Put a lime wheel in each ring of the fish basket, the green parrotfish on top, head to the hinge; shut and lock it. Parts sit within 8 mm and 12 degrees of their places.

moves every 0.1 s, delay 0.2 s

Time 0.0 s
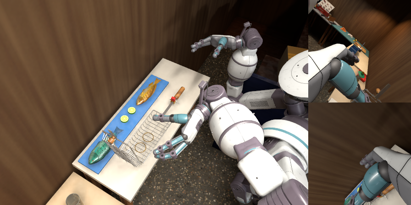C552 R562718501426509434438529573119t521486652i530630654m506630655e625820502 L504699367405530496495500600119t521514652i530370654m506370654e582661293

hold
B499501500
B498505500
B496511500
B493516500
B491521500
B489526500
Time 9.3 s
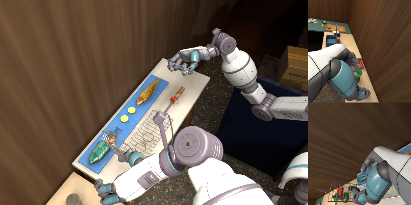C552 R524706451450519415422534553033t523521645i523594641m508554592e647773456 L474666317449572547557488581062t522484653i530402655m506401655e568631212

R479531506509497497500t500502498i500498499m500500499 L488516509501518494500t499505500i500497500m500500501
R478530505510497498500t501499497i500501499m500500501 L488516510501519495500t499502500m500501500
R477530505511497498500t501499498i500501499 L488516510502519496500
R477530506512498498500m500500501 L487516511503519497500
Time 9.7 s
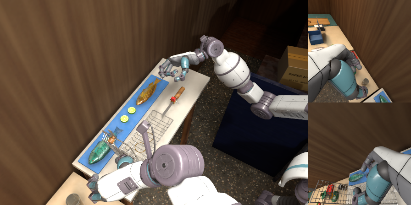C552 R516720453456530415420530552033t523521640i523594641m508554593e646771458 L470673321470576558574480564056t522480653i530404655m506402655e566640209

R477529505513499498500t500499499 L487516511503519498500
R477528505514499498500 L488516512503519499500
R478526505514499498500 L489516512503518500500
R478526504514499498500 L489516513504518501500
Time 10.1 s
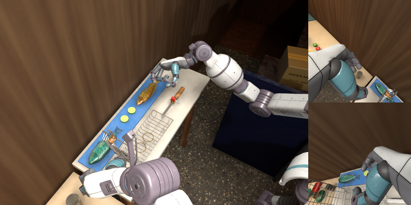C552 R506733455461545420419524553034t524521638i523595640m508554593e642768459 L466679326491575565588475541058t521481653i530403654m506403654e561649208

R478525504514499499500 L489515514504519501500
R478526504514499499500 L489514514505519502500
R477526504514499498500 L489514514506518503500
R477526503513499498500e492487508 L489514515506517504500
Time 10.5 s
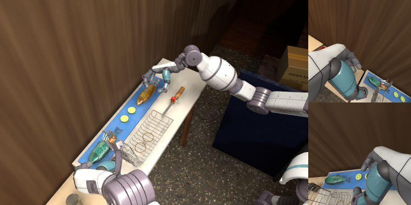C552 R497744457464561429418515555034t524521638i523595640m508554593e638765460 L462686332509572569595474515058t521481653i530403654m506403654e556657209

R478526503513500499500e494486511 L490514515506517505500
R478528504513500499500 L491513515507518505500
R478530501512499499500 L491512515507517506500
R477530498510499499500 L490511515508517506500
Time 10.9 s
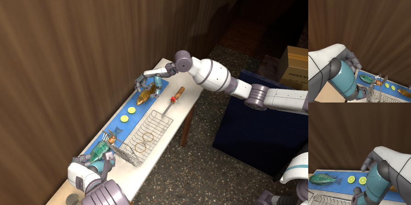C552 R488756459467574441417506555034t524521638i523595640m508554593e634760463 L458691338524567570597479488058t521481653i530403654m506403654e549666212

R479530496507500500500 L490512515508516506500
R482527495504501500500 L491511515508515506500
R487522495 L493510514507513506500
R491516496501500500500 L495506511506510505500
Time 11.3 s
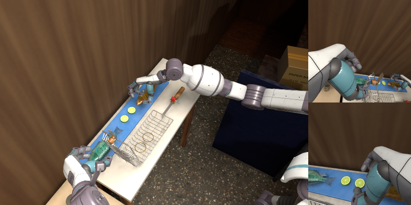C552 R479768460469582452416500555034t524521638i523595640m508554593e629758460 L455696345536562570592489462058t521481653i530403654m506403654e541675216

R494510497 L497504507504507503500
R497504498
L500500501501501501500
L501500500
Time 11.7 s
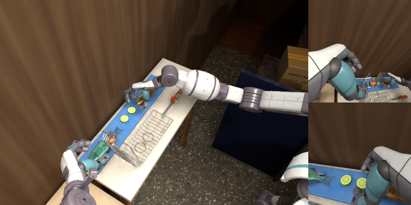C552 R474776458469583453416499555034t524521638i523595640m508554593e626759457 L453699350542559569585499448058t521481653i530403654m506403654e536680221

hold
R500502501
R497509502
R493518504
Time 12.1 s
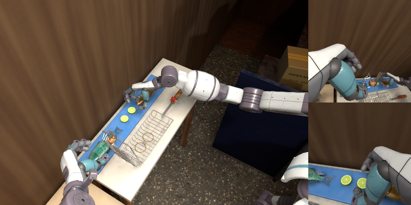C552 R474776458469583454416499555034t524521638i523595640m508554593e625759456 L453699350542559569585500447058t521481653i530403654m506403654e536680221

R490524505
R489526505
R491522504
R496516502
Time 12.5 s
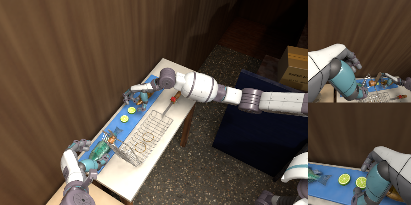C552 R472782459469583453416499555034t524521638i523595640m508554593e624759455 L453699350542559569585500447058t521481653i530403654m506403654e536680221

R499511501
R500510500
R500507500
R500504500501500500500
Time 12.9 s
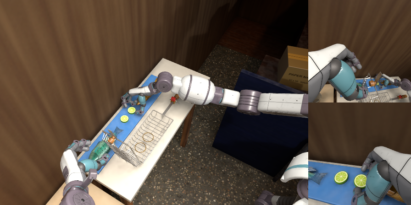C552 R469789460469583453416499555034t524521638i523595640m508554593e622760452 L453699350542559569585500447058t521481653i530403654m506403654e536680221

hold
hold
R499505499t499502497i500498497
R499507499t500506496i501495496
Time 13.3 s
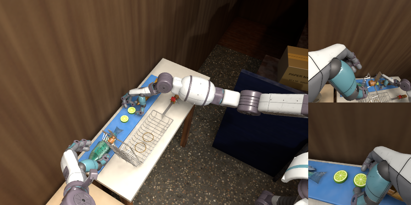C552 R469790460468583454416498555034t524521638i524595640m508554593e622760452 L453699349542559569585500447058t521481653i530403654m506403654e536680221

R499508499t499509496i501492496
R500507499t499510498i501491498
Rt499500499i500499499m500500499
Rt499499499i500500499m500499496
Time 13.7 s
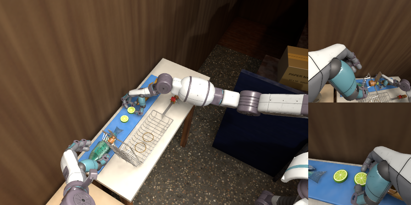C552 R469792460468583454416498555025t525527633i525589635m508554593e622760452 L453699350542559569585500447058t521481653i530403654m506403654e536680221

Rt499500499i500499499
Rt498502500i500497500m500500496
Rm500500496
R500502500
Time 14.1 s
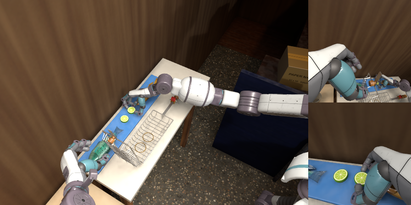C552 R469792460468583454416499555024t526527632i525588634m508554589e622760452 L453699350542559569585500447058t521481653i530403654m506403654e536680221

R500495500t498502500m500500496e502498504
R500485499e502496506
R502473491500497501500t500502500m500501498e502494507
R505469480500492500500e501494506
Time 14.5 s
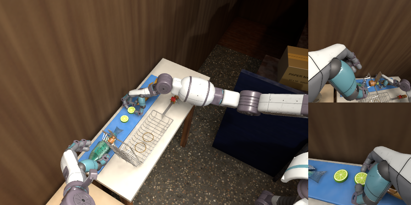C552 R469791460469583454416499555023t524528633i525588635m508554585e622760452 L453699350542559569585500447058t521481653i530403654m506403654e536680221

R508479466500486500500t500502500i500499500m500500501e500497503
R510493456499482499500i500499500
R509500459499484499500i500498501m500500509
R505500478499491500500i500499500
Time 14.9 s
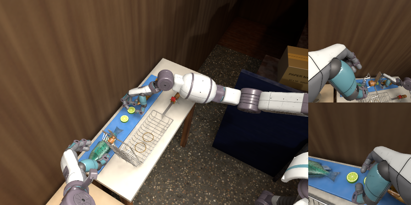C552 R472781450475583451410498543020t524530633i525586635m508555584e622758454 L453699350542559569585500447058t521481653i530403654m506403654e536680221

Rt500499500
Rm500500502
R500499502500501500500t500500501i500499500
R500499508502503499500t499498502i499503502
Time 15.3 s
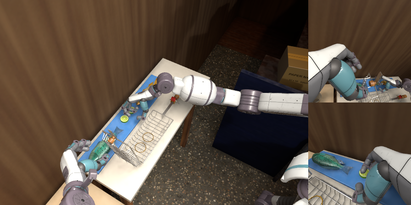C552 R474781442480583448406498533019t524531633i525584635m508555592e622759453 L453699350542559569585500447058t521481653i530403654m506403654e536680221

R500498517503506499500t499493504i498508504
R500498529504509498500t499491505i498511505
R500500536504511498500t499493503
R499503537505511498500
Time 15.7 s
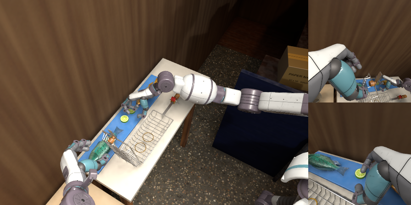C552 R474780446478584451408498538025t524526636i524589638m508554593e623759454 L453699349542559569585500447058t521481653i530403654m506403654e536680221

R499506532505511498500
R499506524504508498500
R500505515502505499500
R500503507
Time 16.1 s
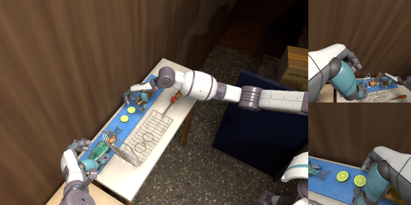C552 R473782461474588460415498552033t523521638i523595640m508554593e623757457 L453699350542559569585500447058t521481653i530403654m506403654e536680221

R500501502501501500500
R500500500
hold
R499502498
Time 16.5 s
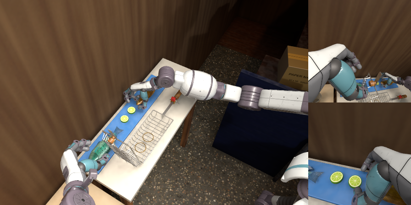C552 R473783464473589462416498554033t523521638i523595640m508554593e623756457 L453699350542559569585500447058t521481653i530403654m506403654e536680221

R495505496500501500500
R492509493499502500500
R490512492499503500500
R492513493
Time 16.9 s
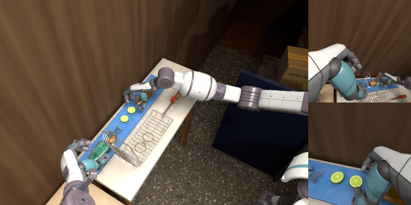C552 R472784463473589462417498555033t523521638i523595640m508554593e623757457 L453699350542559569585500447058t521481653i530403654m506403654e536680221

R495512496
R498510498500501500500
R499508499
R500506500
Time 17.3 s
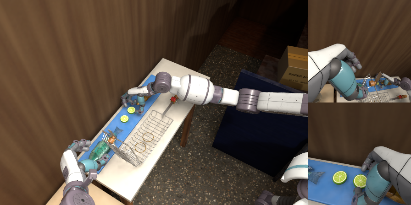C552 R469789461472588462418499557033t523521638i523595640m508554593e620757453 L453699350542559569585500447058t521481653i530403654m506403654e536680221

R500504500
Rt500500501
hold
Rt500499501
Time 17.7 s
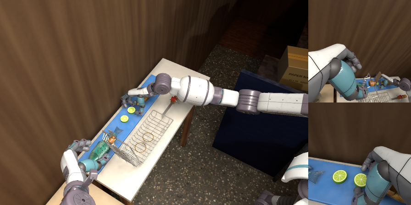C552 R469790460472588462418499558033t523521638i523596640m508554593e620758452 L453699350542559569585500447058t521481653i530403654m506403654e536680221

R500504500t501502496i501498496
R500506500501500500500t500506495i501494495
R499506501t500509496i501491496
R499504501t499506500i500498500
R500504501t499500499i500499499m500500498
Rt500499499m500499496
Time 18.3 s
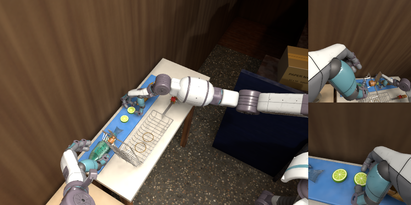C552 R469791460472589463418499557025t525526633i525590635m508554593e620758452 L453699350542559569585500447058t521481653i530403654m506403654e536680221

Rt499500499i500498499
Rt499502500i500497500m500500496
Rm500500496
R500503501
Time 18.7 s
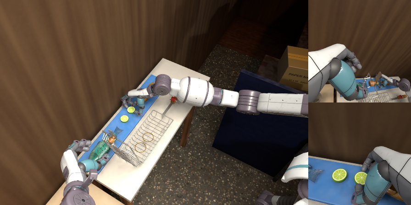C552 R469792460472588463418498558024t525527632i525589634m508554589e620758452 L453699349542559569585500447058t521481653i530403654m506403654e536680221

Ri500497500m500500497
R500501501
R500495500t499503500m500501498
R500486499
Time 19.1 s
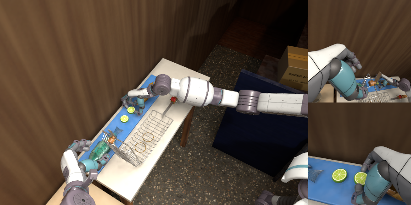C552 R469792460472589463418498558023t525528633i525588635m508554585e620758452 L453699350542559569585500447058t521481653i530403654m506403654e536680221

R500475499e499492508
R502471494500497500500
R506478479500491500500m500500501
R509487463499485500500
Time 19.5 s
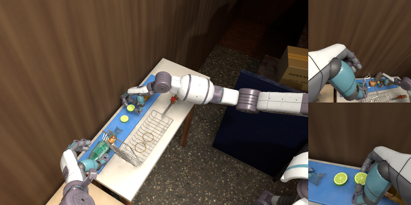C552 R469785460472589463418498558023t524528633i525588635m508555584e620757453 L453699350542559569585500447058t521481653i530403654m506403654e536680221

R510495455499481499500
R510498454499480499500
R511501453499480499500
R512501453499480499500
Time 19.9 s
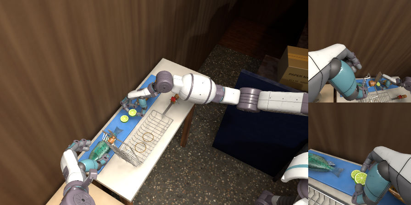C552 R473780445481589458408499539023t524528633i525588635m508555584e621757454 L453699350542559569585500447058t521481653i530403654m506403654e536680221

R511500452499480500500
R511500452499480500500t500503499i500497499
R511501451499480499500m500500499
R510501453499481499500e490498493
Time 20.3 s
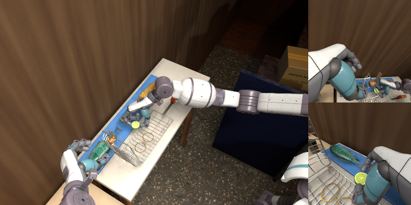C552 R478780426493589454401499512023t524528633i525588635m508555584e620758452 L453699350542559569585500447058t521481653i530403654m506403654e536680221

R509503458499483499500e491498492
R508507466499486499500
R504511480499492500500
R502514492500496500500
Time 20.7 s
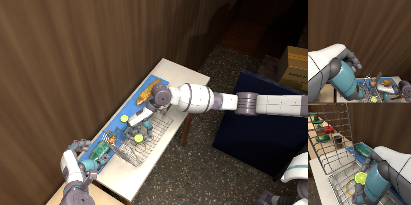C552 R483781408506589454401500487022t524529633i525588635m508555584e617758449 L453699350542559569585500447058t521481653i530403654m506403654e536680221

Rt500502500
R500502500m500500501
hold
hold
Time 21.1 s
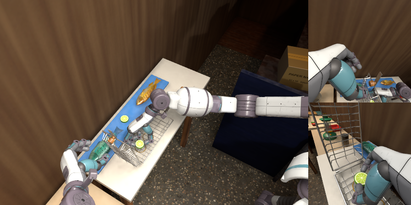C552 R484785404508589454402500482022t524529633i525588635m508555584e616759446 L453699350542559569585500447058t521481653i530403654m506403654e536680221

R502506500
R503513501499500499500
R503516501
R501512501
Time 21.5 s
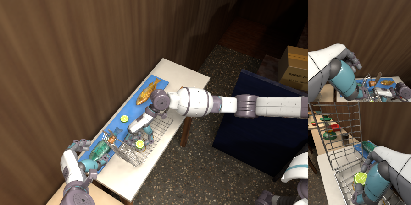C552 R485787404509589454402500482022t524528634i525588635m508555584e616760446 L453699350542559569585500447058t521481653i530403654m506403654e536680221

R500508500
R500506500
hold
hold
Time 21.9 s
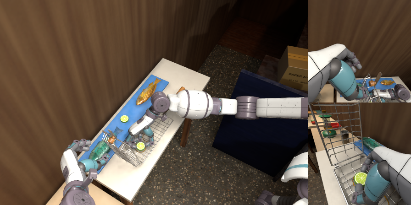C552 R485791404509588453402501482022t524528634i525588635m508555584e618761445 L453699350542559569585500447058t521481653i530403654m506403654e536680221

R500500500
hold
Rt501502499i500498499m500500501
Rt500501500i500499500m500500501
Rt500499500i500501500m500500499
Rm500500499
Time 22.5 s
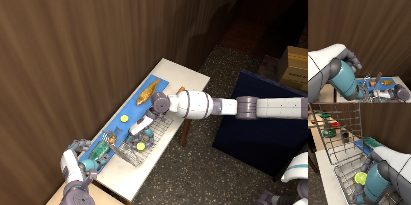C552 R485792404509588454402501482022t525528633i525588635m508555585e618762445 L453699350542559569585500447058t521481653i530403654m506403654e536680221

Rt500499500i500501500
Rt500499500i500501500
Rt500496500i500504500m500500503
Rt498494505i498506505m500500506
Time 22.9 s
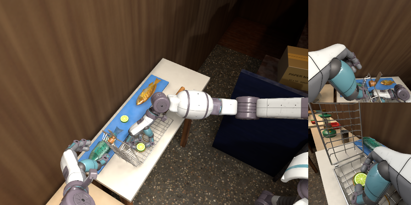C552 R485792404509588454402501482024t524527634i525589635m508555584e618762445 L453699350542559569585500447058t521481653i530403654m506403654e536680221

Rt498495504m500500507
Rt499497504m500500505
Rt499499501i500501501m500500503
hold
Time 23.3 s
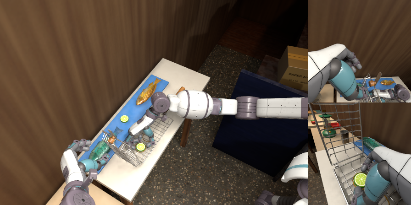C552 R485792404509588454402500482033t523522637i523595640m508554591e618762445 L453699350542559569585500447058t521481653i530403654m506403654e536680221

R500499500t500500501
R500494500t501500500
R500486500
R499474502
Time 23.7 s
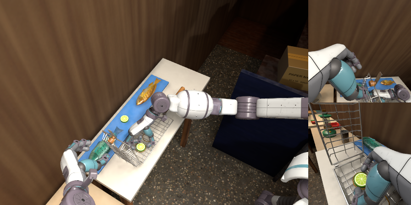C552 R485791404509588454402501482034t523521639i524595640m508554592e618762445 L453699350542559569585500447058t521481653i530403654m506403654e536680221

R497467507500503501500
R493470519499509501500
R489480531498515501500
R486487537498518501500
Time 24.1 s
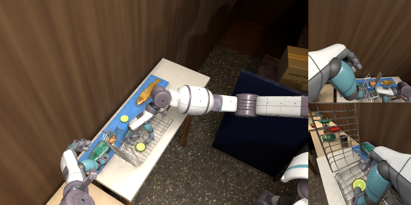C552 R484781406507588453401500485033t523521638i524595640m508554592e617759447 L453699350542559569585500447058t521481653i530403654m506403654e536680221

R485490538498518501500
R485493537498518501500e503497508
R485496537498518501500e503497507
R485500537498519501500
